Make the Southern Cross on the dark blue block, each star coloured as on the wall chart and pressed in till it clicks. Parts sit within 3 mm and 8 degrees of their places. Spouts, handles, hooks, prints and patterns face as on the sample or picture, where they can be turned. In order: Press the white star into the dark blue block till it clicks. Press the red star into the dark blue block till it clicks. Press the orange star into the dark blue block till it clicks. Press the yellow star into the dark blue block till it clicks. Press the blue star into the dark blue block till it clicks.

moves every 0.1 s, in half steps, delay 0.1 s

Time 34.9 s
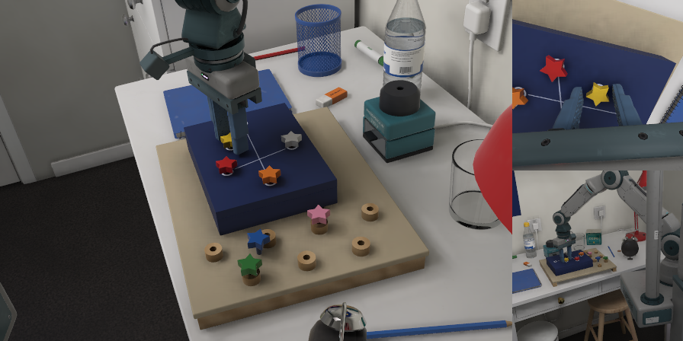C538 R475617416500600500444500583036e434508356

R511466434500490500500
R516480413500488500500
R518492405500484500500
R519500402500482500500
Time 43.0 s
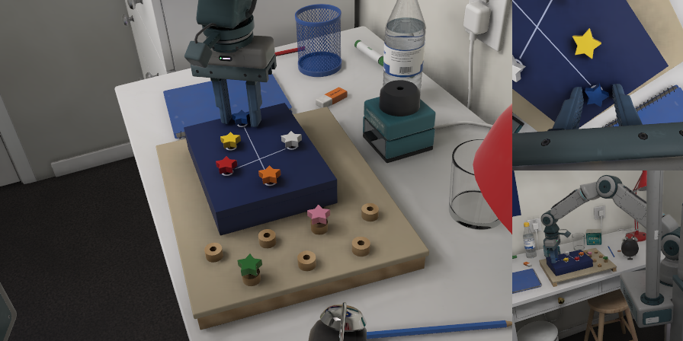C538 R478618431500600500406500533036e440519362

R501464497500500500540
R500440488500500500540
R501422477500500500540
R503422452500500500540
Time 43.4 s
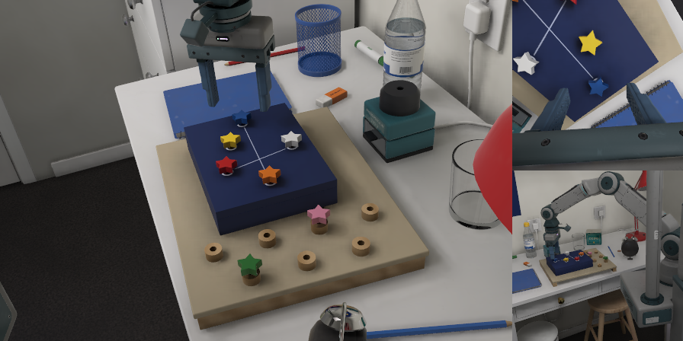C538 R478608429500600500406500533078e439515360

R505432431
R505446422
R504456425
R504466436
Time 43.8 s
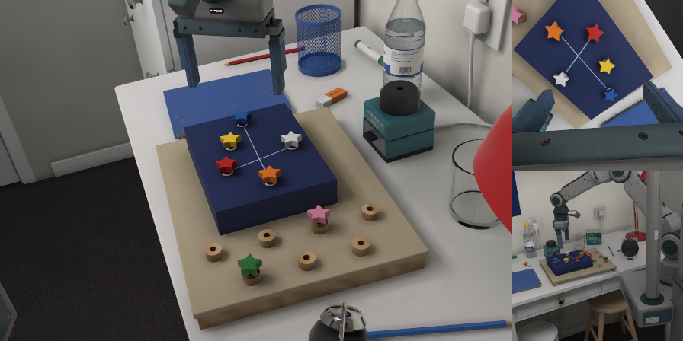C538 R479594415500600501406500533109e435502348

R501474449
R501482465
R502490478
R501496490
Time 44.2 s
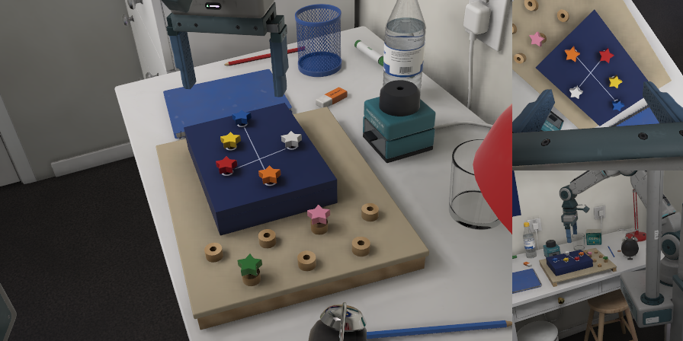C538 R480589405500600500406500533109e432495339

hold
hold
hold
hold
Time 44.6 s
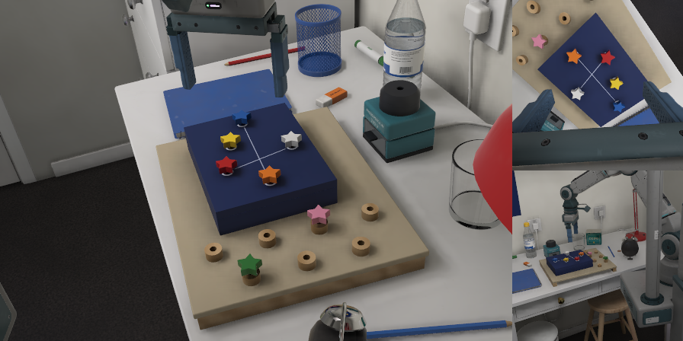C538 R480589404500600500406500533109e432495338

hold
hold
hold
hold
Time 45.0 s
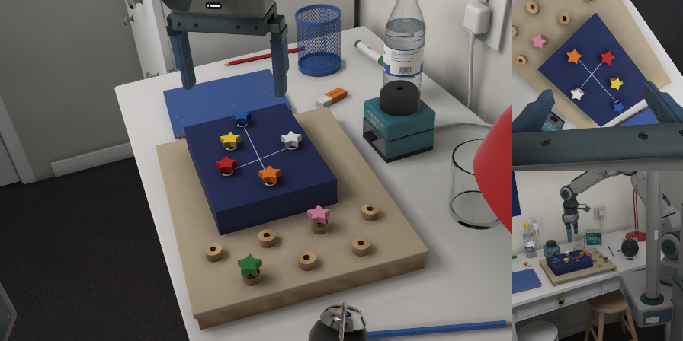C538 R480589404500600500406500533109e432495339

done
